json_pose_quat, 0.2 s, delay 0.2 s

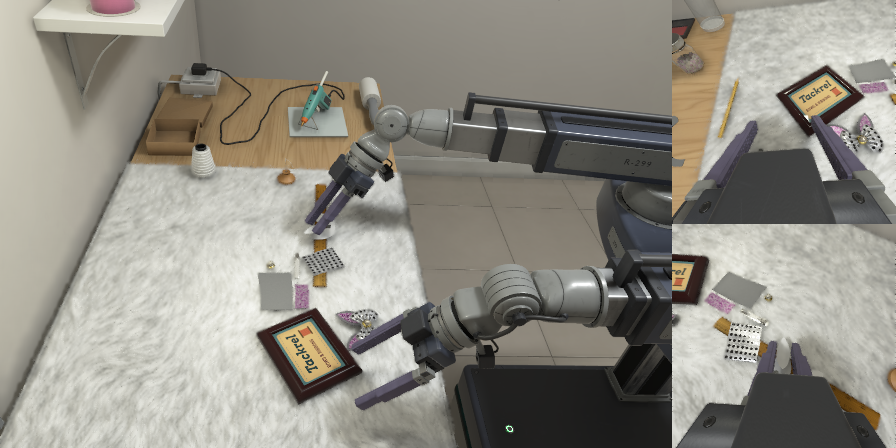R 696 -181 39, 55 26 -79, 44 -90 1, 21. L 630 170 59, 71 0 -71, 0 -100 0, 80. Camera 722 619 717, -6 -76 -65, -100 3 6
{"right": {"position": [0.696, -0.181, 0.039], "rotation": [0.070, -0.922, -0.215, -0.314], "gripper": 0.021}, "left": {"position": [0.630, 0.170, 0.059], "rotation": [0.001, 0.924, 0.001, 0.382], "gripper": 0.080}}

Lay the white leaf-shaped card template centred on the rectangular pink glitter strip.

{"right": {"position": [0.704, -0.130, 0.039], "rotation": [0.121, -0.873, -0.367, -0.298]}}
